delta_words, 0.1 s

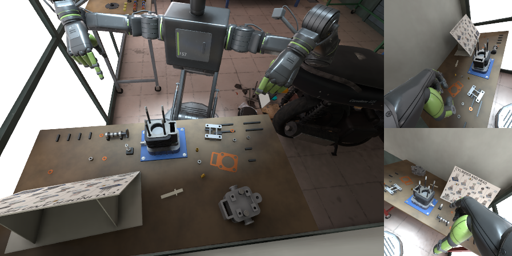R -300 409 528, 25 97 5, 17 1 -99, 71, tips 15 -12 123, 15 105 124, 6 43 75, -10 40 66, -21 39 60. L 232 406 428, -21 97 12, 52 1 86, 12, tips 17 -28 107, 17 -66 108, 7 -44 74, -10 -40 66, -22 -39 60. Base. Camera 1498, 3 83 55, 100 -3 0

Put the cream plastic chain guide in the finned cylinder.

R near 1 open 1t500500500i500501499m500500500r500500500l500500501 L near 1 close 1t500500500i500499500m500500500r500500500l500500500 B504491563
